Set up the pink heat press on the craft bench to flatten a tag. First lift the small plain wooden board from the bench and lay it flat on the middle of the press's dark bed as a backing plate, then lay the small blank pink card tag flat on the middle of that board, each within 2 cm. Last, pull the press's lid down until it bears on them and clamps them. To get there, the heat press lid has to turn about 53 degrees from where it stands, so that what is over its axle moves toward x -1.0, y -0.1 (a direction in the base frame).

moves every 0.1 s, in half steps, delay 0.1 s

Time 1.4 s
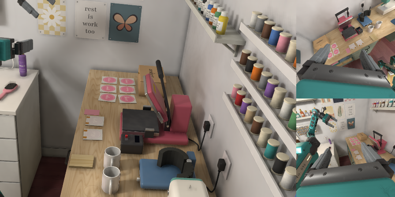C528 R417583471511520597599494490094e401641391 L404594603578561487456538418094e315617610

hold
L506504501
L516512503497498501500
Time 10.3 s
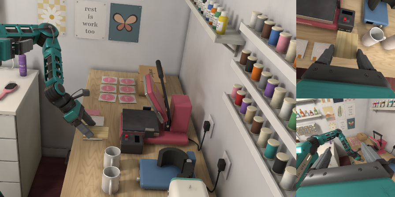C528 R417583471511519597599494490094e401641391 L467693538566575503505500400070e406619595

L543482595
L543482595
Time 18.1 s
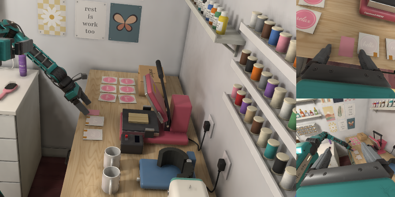C528 R417583471511520597599494490094e402641392 L451710607564577505507500400086e356627618

Le478536490
Le475544487
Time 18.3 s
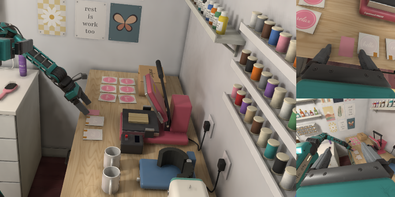C528 R417583471511520597599494490094e402641392 L451710607564577504507500400086e354630617

Le474548484
L500500500500500500474e474552480
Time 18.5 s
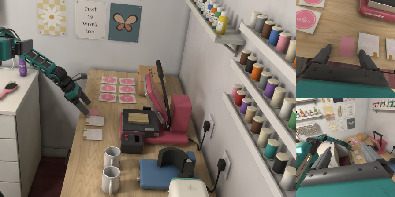C528 R417583471511520597599494490094e402641392 L451710607564577504507500400086e351635616

L501500498499500497500e478544481
L501502498501500494500e483526488
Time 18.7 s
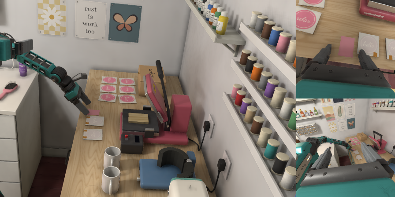C528 R417583471511520597599494490094e402641392 L451710607564577504507500400086e348641614

L501502498502500490500e486516492
L500502496500500489500
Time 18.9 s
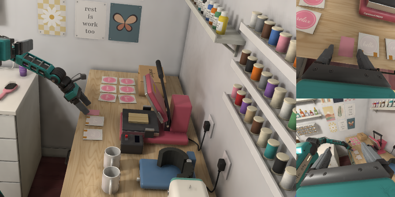C528 R417583471511520597599494490094e402641392 L451711607566575505507500400068e346644612

L502504496
L501508498
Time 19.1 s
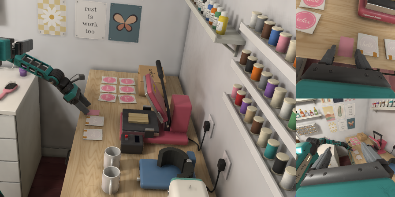C528 R417583471511520597599494490094e402641392 L451711606569572504507500400060e344645611

L500510500
L500510500
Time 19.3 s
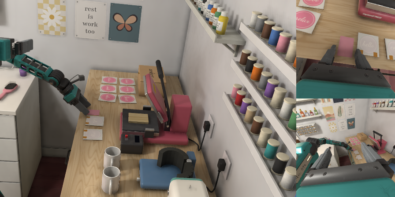C528 R417583471511520597599494490094e402641392 L451712606569572505507500400060e344646611

L500510500
L500514500
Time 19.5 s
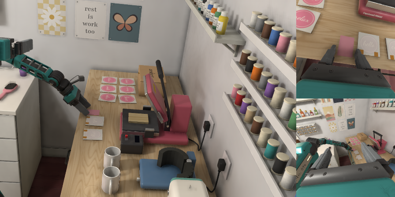C528 R417583471511519597599494490094e402641392 L451712606569572505507500400060e344647611

L500500500
hold
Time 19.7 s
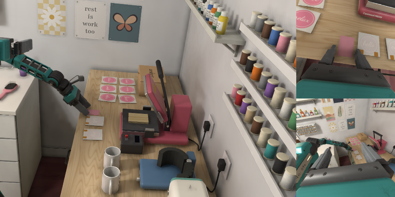C528 R417583471511519597599494490094e402641392 L451712606569572505507500400060e344647610

hold
hold
